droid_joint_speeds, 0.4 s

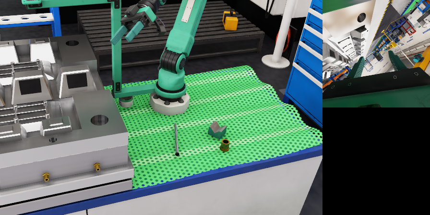R joints 51 -39 129 21 -150, 225 -274 447, 59 -72 -37, 79 41 46, 69. Camera 1269 -542 950, -76 30 -58, 33 94 6

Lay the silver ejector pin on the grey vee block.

[-0.26, -0.02, 0.18, 0.30, 1.07, 0.79]
